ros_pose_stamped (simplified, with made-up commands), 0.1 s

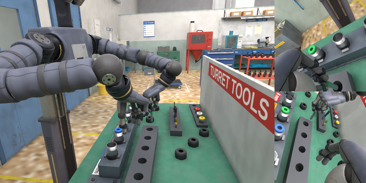R 479 -327 229, 0 0 -100, 26 96 0, 52, tips 15 13 125, 23 80 125, 6 80 126, -10 41 66, -21 39 59. L 481 -16 157, 0 0 -100, 94 34 0, 2, tips 15 -36 123, 23 -52 125, 7 -55 125, -10 -43 56, -22 -42 51. Base. Camera 646 -811 494, -27 92 -29, 96 27 -4
right_pose: {position: {x: 0.4788, y: -0.3271, z: 0.2294}, orientation: {x: -0.132, y: -0.991, z: -0.001, w: 0.000}}
right_gripper: {position: 0.0515}
right_thumb: {thumb_x: 0.0152, thumb_y: 0.0135, thumb_z: 0.1246}
right_index: {index_x: 0.0234, index_y: 0.0800, index_z: 0.1254}
right_middle: {middle_x: 0.0061, middle_y: 0.0800, middle_z: 0.1257}
right_ring: {ring_x: -0.0097, ring_y: 0.0405, ring_z: 0.0662}
right_little: {little_x: -0.0214, little_y: 0.0395, little_z: 0.0594}
left_pose: {position: {x: 0.4806, y: -0.0163, z: 0.1570}, orientation: {x: 0.573, y: 0.820, z: -0.001, w: 0.001}}
left_gripper: {position: 0.0022}
left_thumb: {thumb_x: 0.0148, thumb_y: -0.0361, thumb_z: 0.1234}
left_index: {index_x: 0.0234, index_y: -0.0517, index_z: 0.1250}
left_middle: {middle_x: 0.0068, middle_y: -0.0551, middle_z: 0.1250}
left_ring: {ring_x: -0.0099, ring_y: -0.0427, ring_z: 0.0557}
left_little: {little_x: -0.0218, little_y: -0.0417, little_z: 0.0510}
base: {forward: 0.0000, left: 0.0000, turn_left: 0.000}

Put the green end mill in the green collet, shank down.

right_pose: {position: {x: 0.4786, y: -0.3298, z: 0.2293}, orientation: {x: -0.132, y: -0.991, z: -0.001, w: 0.000}}
right_gripper: {position: 0.0517}
right_thumb: {thumb_x: 0.0151, thumb_y: 0.0138, thumb_z: 0.1246}
right_index: {index_x: 0.0234, index_y: 0.0802, index_z: 0.1254}
right_middle: {middle_x: 0.0060, middle_y: 0.0799, middle_z: 0.1257}
right_ring: {ring_x: -0.0097, ring_y: 0.0405, ring_z: 0.0663}
right_little: {little_x: -0.0213, little_y: 0.0389, little_z: 0.0587}
left_pose: {position: {x: 0.4787, y: -0.0169, z: 0.1581}, orientation: {x: 0.569, y: 0.822, z: -0.001, w: 0.001}}
left_gripper: {position: 0.0000}
left_thumb: {thumb_x: 0.0146, thumb_y: -0.0486, thumb_z: 0.1192}
left_index: {index_x: 0.0219, index_y: -0.0461, index_z: 0.1227}
left_middle: {middle_x: 0.0061, middle_y: -0.0470, middle_z: 0.1210}
left_ring: {ring_x: -0.0100, ring_y: -0.0429, ring_z: 0.0553}
left_little: {little_x: -0.0211, little_y: -0.0409, little_z: 0.0517}
